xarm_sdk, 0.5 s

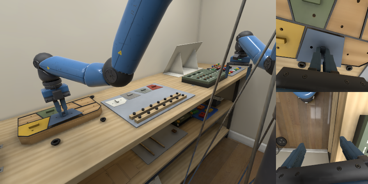R 456 -353 88, 0 0 -100, 74 67 0, 94. L 328 629 66, -3 -5 -100, 49 -87 3, 12. Base. Camera -266 372 364, 92 -13 -38, -17 -98 -6
right.set_servo_cartesian([456.3, -353.0, 88.3, 179.9, -0.1, 132.1])
right.set_gripper_position(850)
left.set_servo_cartesian([327.6, 628.9, 66.1, 178.3, 2.7, 29.4])
left.set_gripper_position(111)
base.move(0.0, 0.0, 0.0)

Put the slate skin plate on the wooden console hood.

right.set_servo_cartesian([456.2, -352.8, 88.4, 179.9, -0.1, 132.2])
left.set_servo_cartesian([328.7, 632.1, 60.3, 178.3, 2.1, 29.5])
left.set_gripper_position(1)
